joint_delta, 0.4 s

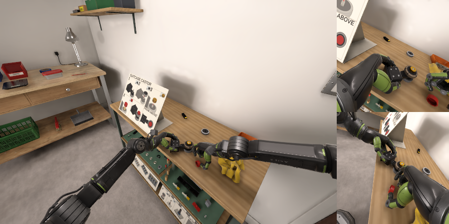R joints 87 54 -111 107 -119 30 -124, 486 -151 35, -10 29 -95, 95 32 0, 27, tips 16 18 106, 16 75 107, 6 44 74, -10 40 66, -22 39 59. L joints 41 13 -43 70 66 -37 32, 592 -56 32, -8 -82 -56, -99 11 -1, 45, tips 16 -17 124, 25 -77 125, 7 -77 125, -10 -43 56, -22 -41 51. Torso joints 388. Base. Camera 109 -4 575, 83 -2 -56, -3 -100 0

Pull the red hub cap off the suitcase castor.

R520510448451746384314500t500500500i500500500m500500500l501500500 L498499498492503501490485t499449478i497527493m499525491r500500500l500500500 T497 B500500500
